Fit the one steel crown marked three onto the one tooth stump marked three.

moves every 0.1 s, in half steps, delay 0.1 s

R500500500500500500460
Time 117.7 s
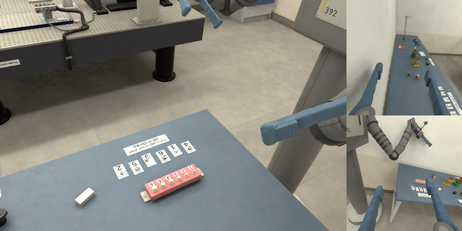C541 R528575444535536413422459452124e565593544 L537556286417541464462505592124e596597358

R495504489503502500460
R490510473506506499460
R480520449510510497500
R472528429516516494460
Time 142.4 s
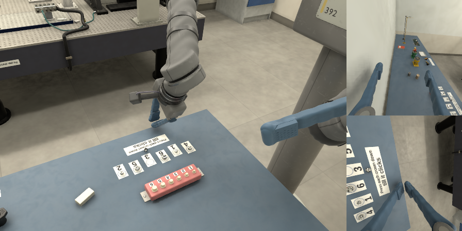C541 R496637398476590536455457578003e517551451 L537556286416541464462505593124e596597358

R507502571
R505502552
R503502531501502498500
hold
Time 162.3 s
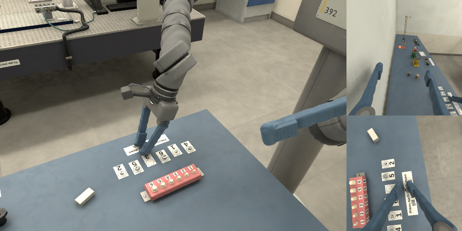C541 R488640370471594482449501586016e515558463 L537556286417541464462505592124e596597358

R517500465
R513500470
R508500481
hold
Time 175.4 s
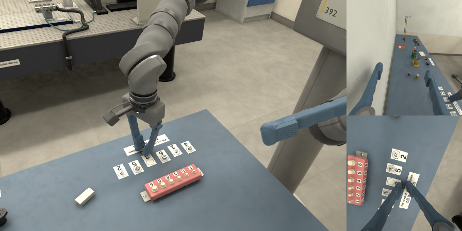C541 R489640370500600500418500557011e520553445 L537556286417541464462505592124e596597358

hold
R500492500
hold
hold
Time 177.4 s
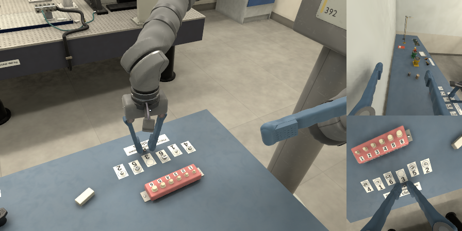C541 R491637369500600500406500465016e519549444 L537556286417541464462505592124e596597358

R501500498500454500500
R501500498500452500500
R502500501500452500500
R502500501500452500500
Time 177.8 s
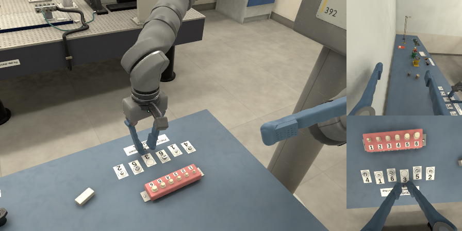C541 R491637368500600500421500439016e520549444 L537556286417541464462505592124e596597358

R502500501500456500500
R500500500500462500500
R500500500500474500500
hold
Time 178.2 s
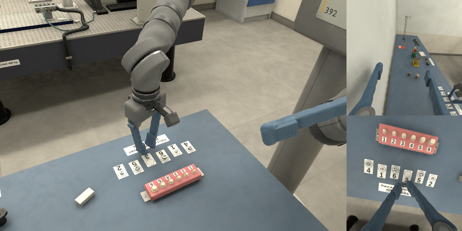C541 R491637368500600500439500421016e519548444 L537556286417541464462505592124e596597358

hold
hold
R503508502
R504516501503500500500
R504520501
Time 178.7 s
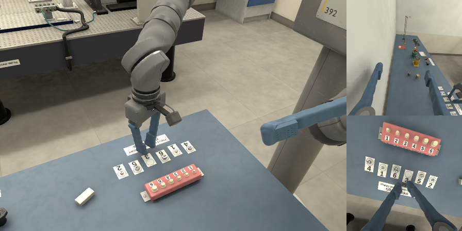C541 R491637368500600500442500419016e519548444 L537556286417541464462505592124e596597358

R503518500
R500512500
R499508502
hold
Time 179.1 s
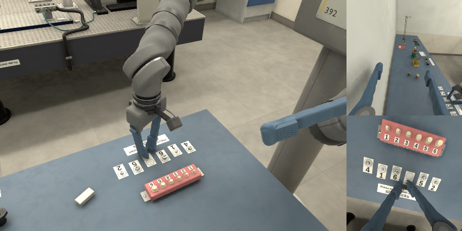C541 R492640369500600501442501419016e520550442 L537556286417541464462505592124e596597358

hold
hold
R500502500497500500494
hold
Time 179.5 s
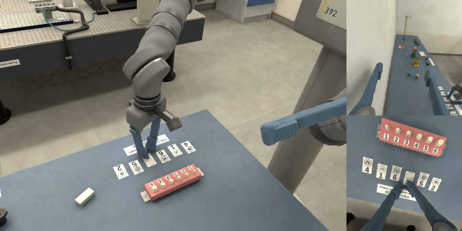C541 R492641369500600501442501419016e520550442 L537556286417541464462505592124e596597358

hold
hold
R500502500500500500497
hold
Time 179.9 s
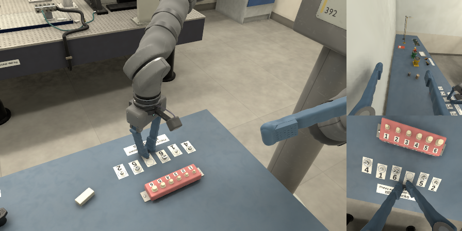C541 R492641369500600499442500419010e520550444 L537556286417541464462505592124e596597358

hold
R498498499
R498494499498502499500
R502492501495504494500
R505492503486504488500
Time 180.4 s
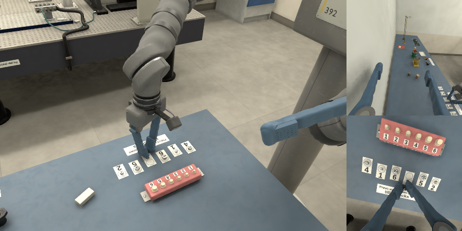C541 R491640369500600499441499419010e520550443 L537556286417541464462505592124e596597358

R509494509478506479500
R508494510471508475500
R507496507478506479500
R502496504
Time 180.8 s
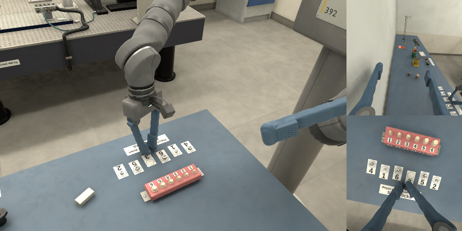C541 R493639370512598486438497422010e517552452 L537556286416541464462505593124e596597358

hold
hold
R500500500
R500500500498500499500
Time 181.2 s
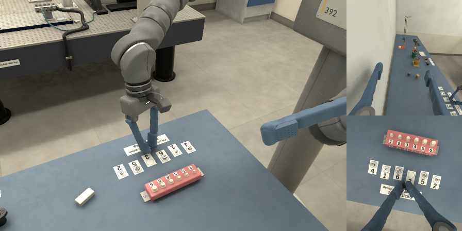C541 R493639370515597483437496422010e516553455 L537556286417541464462505592124e596597358

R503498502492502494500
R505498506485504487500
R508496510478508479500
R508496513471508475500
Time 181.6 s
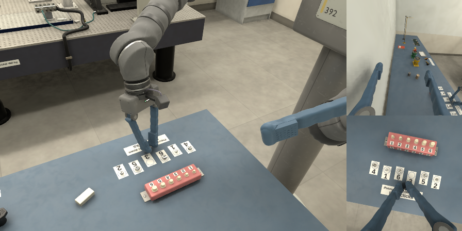C541 R494638371519596478436495423010e515554458 L537556286416541464462505593124e596597358

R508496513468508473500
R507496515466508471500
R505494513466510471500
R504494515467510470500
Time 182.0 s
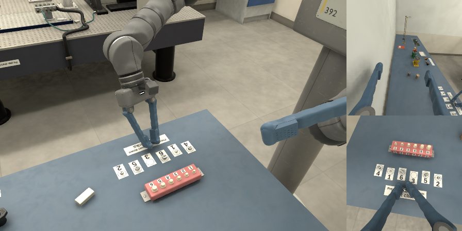C541 R495638373533585460431492428010e515561468 L537556286416541464462505593124e596597358

R506494516467510470500
R506496516468510473500
R506496516468510473500
R503496517468508473500
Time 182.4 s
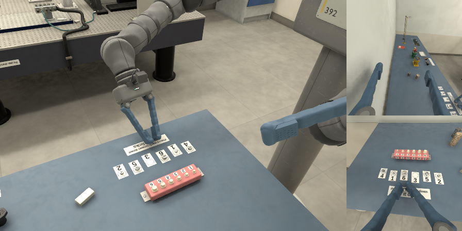C541 R496637376543569442425491434010e516569477 L537556286416541464462505593124e596597358

R503496517466508471500
R502498518466510471500
R502498518466510471500
R503498517466510471500
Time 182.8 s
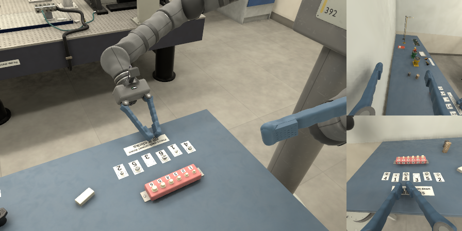C541 R496636379550548428421493440010e520577481 L537556286416541464462505593124e596597358

R501496516466508471500
R503498517468508473500
R500498517468510473500
R502500518468510473500
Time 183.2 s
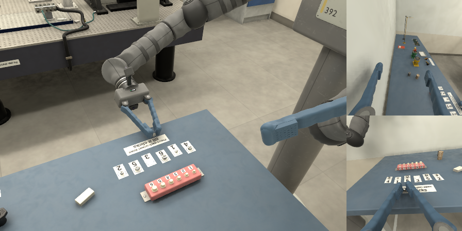C541 R497636382552525418417495445010e524584480 L537556286417541464462505592124e596597358

R501498516471508475500
R501498513478506479500
R501498506486504488500
hold
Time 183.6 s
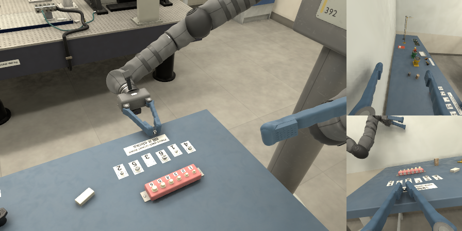C541 R497635385550504414414499450010e528590474 L537556286417541464462505592124e596597358

R500500500497500498500
R500500500
hold
hold
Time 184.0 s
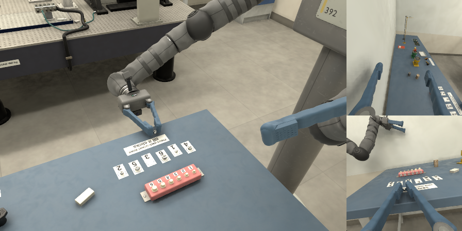C541 R497635385550501413413500450010e529591471 L537556286417541464462505592124e596597358

R511500512
R519502521501498498500
R520504527500498497500
R516504519
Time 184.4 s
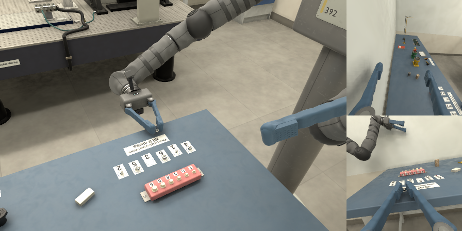C541 R498635387550501414414500450010e529591476 L537556286416541464462505593124e596597358

R508506510498500499500
hold
R502504501
hold
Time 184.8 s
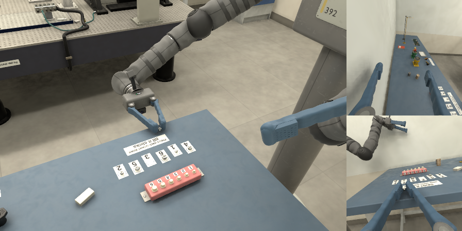C541 R500636389550500414414500450010e529593479 L537556286417541464462505592124e596597358

hold
hold
R500500500500500500507
hold
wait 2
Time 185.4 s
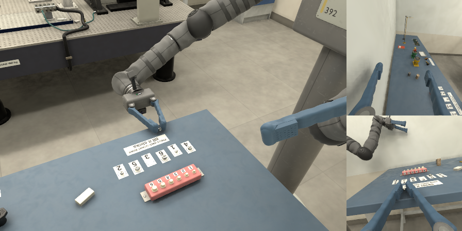C541 R500637389551500414414500449010e530593479 L537556286417541464462505592124e596597358

hold
hold
hold
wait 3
R500486500505500503500
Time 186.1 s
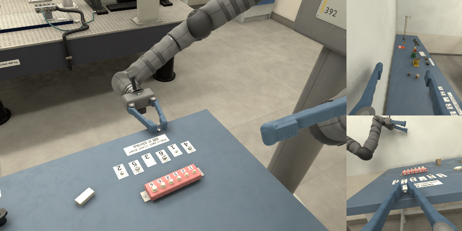C541 R500637389551500414414500449017e530593479 L537556286417541464462505592124e596597358

R500474500511502508500
R497474508520510507500
R497484515525518503500
R496492524531524497500
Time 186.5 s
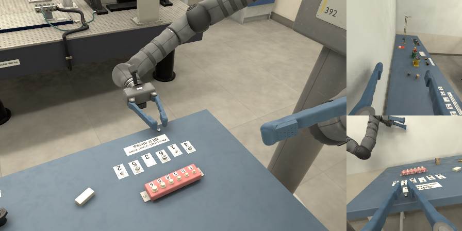C541 R500633389548508413412501452017e529591489 L537556286416541464462505593124e596597358

R495494528534528497500
R495494531535532495500
R496494529534532497500
R498496530535532495500
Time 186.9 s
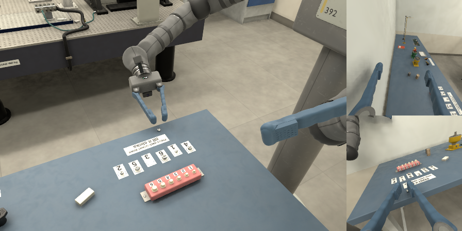C541 R499632394533526409406511469017e530587509 L537556286416541464462505593124e596597358

R499500529535530495500
R500502532535530495500
R501504530535530495500
R503502531537532496500
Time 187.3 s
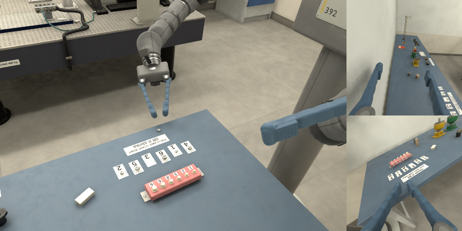C541 R499632399517545412402518490017e531577522 L537556286416541464462505593124e596597358

R504504530537532496500
R505504531535532495500
R505506531535530495500
R508506530536530494500
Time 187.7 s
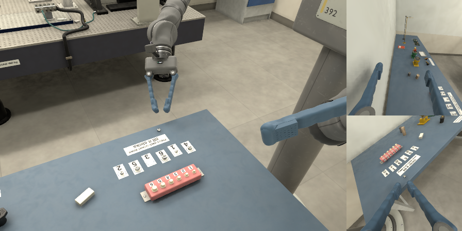C541 R500633404502563422403519513017e528564527 L537556286417541464462505592124e596597358

R508508530536532494500
R506510529537532496500
R506510529537532496500
R508510527537532496500
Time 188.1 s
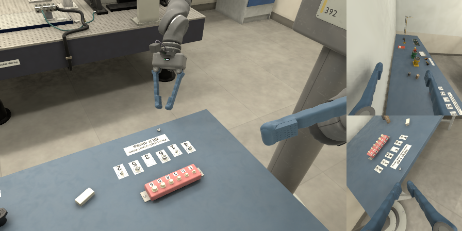C541 R502635410491578438407516534017e526557527 L537556286417541464462505592124e596597358

R509510529537532496500
R509512529537532496500
R512512528537532496500
R513514526537532496500
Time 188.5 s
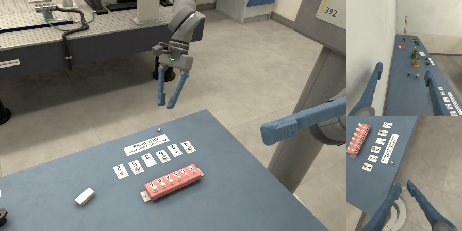C541 R503637415483590459416509554017e523555523 L537556286417541464462505592124e596597358

R515514528537532496500
R518514527538532495500
R518514527538530495500
R519514525538530495500
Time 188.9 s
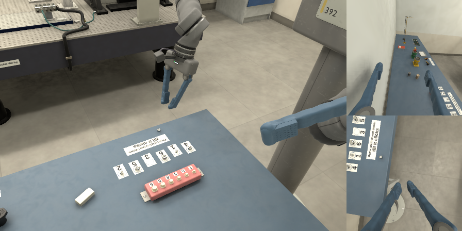C541 R506639420479596483428497570017e518554513 L537556286417541464462505592124e596597358

R516516526538530495500
R519516525538530495500
R519514525537530496500
R518514523534528497500
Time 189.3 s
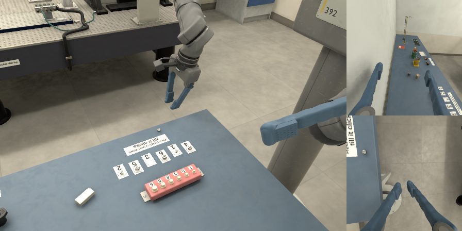C541 R509642424481598508442482579017e514553500 L537556286417541464462505592124e596597358

R516510519528524498500
R509506511518516498500
hold
hold
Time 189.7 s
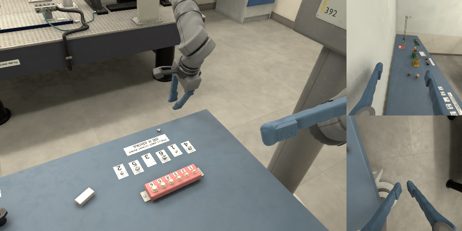C541 R511643427484595525452470583017e513553490 L537556286417541464462505592124e596597358

hold
R488484482495496497500
R477466459490490493500
R463454428484486491500
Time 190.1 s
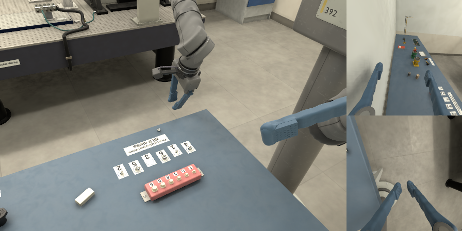C541 R510642426485596524452472583017e512553489 L537556286417541464462505592124e596597358

R457456401478482489500
R454468382476482488500
R455482376475482487500
R464500384476482488500
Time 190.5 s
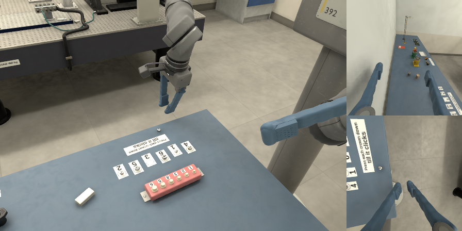C541 R503635409490599511442485580017e512551484 L537556286417541464462505592124e596597358

R471514402480484491500
R481524426483488493500
R488528448488492496500
R494520471491496499500
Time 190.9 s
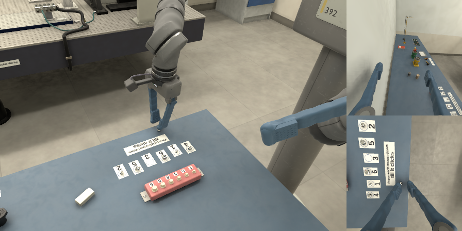C541 R498637392496600500434497575017e513554474 L537556286417541464462505592124e596597358

hold
hold
hold
R500506500497486500500
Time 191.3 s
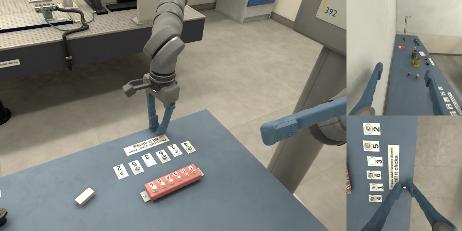C541 R498639389496600497433500575017e513557472 L537556286417541464462505592124e596597358

R501508498496476502500
R500510500497478500500
hold
R498504499
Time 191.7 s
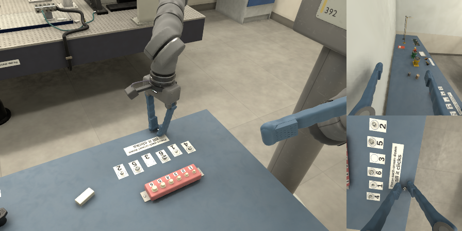C541 R498640389496600495426500567017e513557473 L537556286417541464462505592124e596597358

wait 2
R498504499500500500492
hold
R497504500
R497504500499502502500
R496504502499510502500
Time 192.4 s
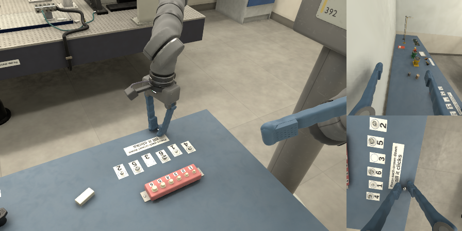C541 R498640389497600496425501567016e513557473 L538556286417541464462505592124e596597358

R498504503500520500500
R497504508500528500500
R496504509500532500500
R495504511500534500500
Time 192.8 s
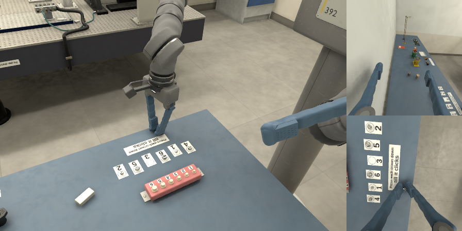C541 R497640390496600496432501573008e513558473 L538556286417541464462505592124e596597358

R495504511500534500500
R494504513501530498500
R494506513501526498500
hold
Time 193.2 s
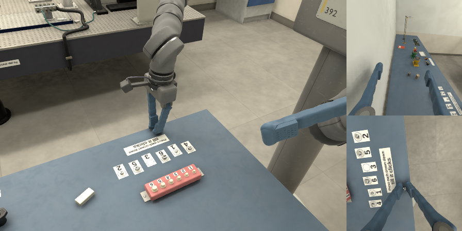C541 R496640391495600496448501585007e513558475 L537556286416541464462505592124e596597358

R497506505502510501500
hold
hold
R499506502500500500500
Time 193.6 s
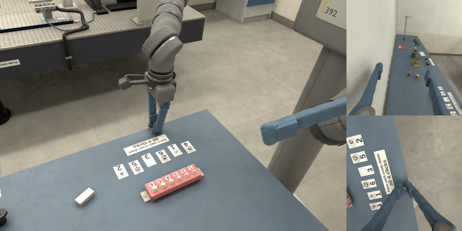C541 R496640392495600497454501589007e514559475 L538556286416541464462505592124e596597358

R499506502500498500503
hold
hold
R499508502502496501500
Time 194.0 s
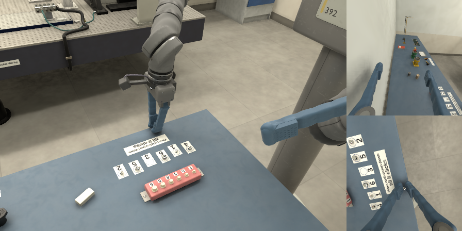C541 R496640392495600497454501589008e514559475 L538556286416541464462505592124e596597358

R497508500502490501500
R495510504
R494510505
R494506508
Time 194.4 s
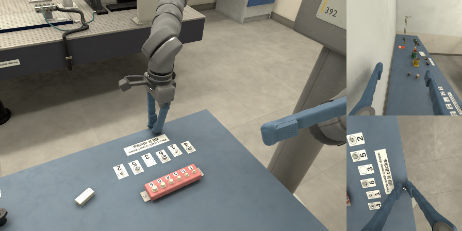C541 R496641392495600497450500587010e513559475 L538556286417541464462505592124e596597358

R493506510
R492506511
R492506511
R493506510
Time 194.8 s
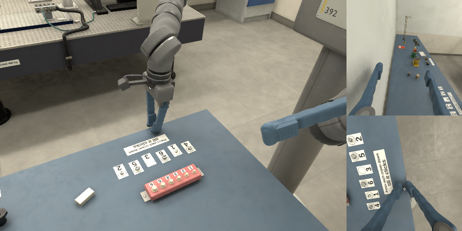C541 R495641393495600497450501587011e513558475 L538556286416541464462505592124e596597358

R494506513500500500500
R496508509490500493500
R497510508479500488500
R498510506472500485500
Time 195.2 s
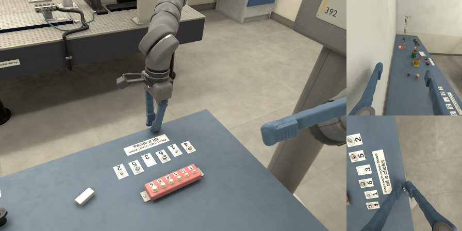C541 R494641394498600493450505587011e513559478 L538556286416541464462505593124e596597358

R499510502468500483500
R499512502468498483500
R499512502470498484500
R499510502478500489500
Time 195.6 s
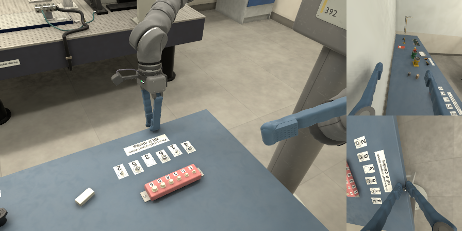C541 R494641394509596474452527583011e515564488 L537556286416541464462505593124e596597358

hold
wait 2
R499508502502500501503
hold
hold
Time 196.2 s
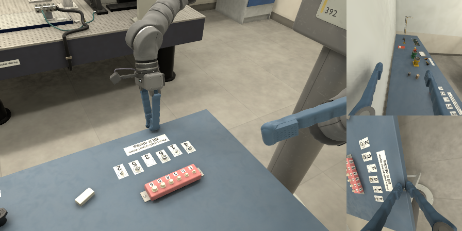C541 R494642394513593467453535581011e517567492 L538556286416541464462505592124e596597358

hold
R500508500500500500495
hold
hold
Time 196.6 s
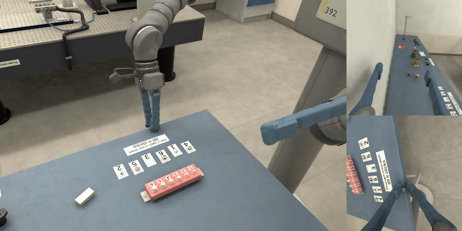C541 R494642394513594467453535581014e517567493 L538556286416541464462505592124e596597358

hold
hold
hold
hold
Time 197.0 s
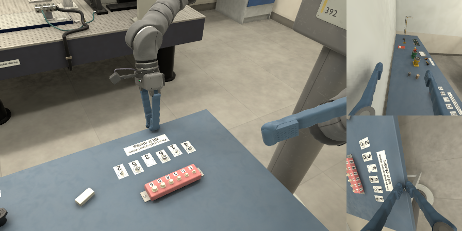C541 R494642394513593466453536581010e517567492 L538556286417541464462505592124e596597358

R499504502
R499502502
R500496500
R502490497
R505486489502498501500
R507484480503498502500
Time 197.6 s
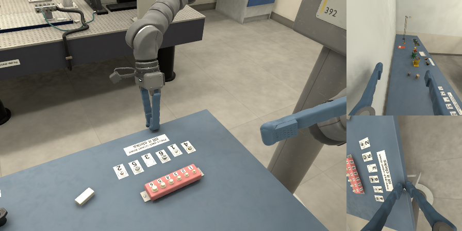C541 R494641394513594467453535581009e516567493 L537556286417541464462505592124e596597358

R510482468505500503500
R516480453507500505500
R520478441509500504500
R523476426511500505500
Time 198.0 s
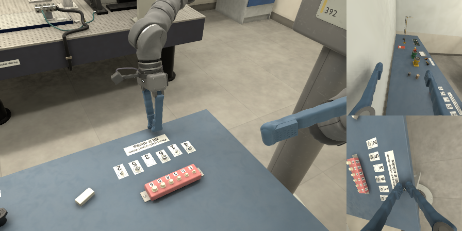C541 R497638388511595470452531582009e515565488 L537556286417541464462505592124e596597358

R525478415513500506500
R528478405514500508500
R529480403516500509500
R530482399513500509500
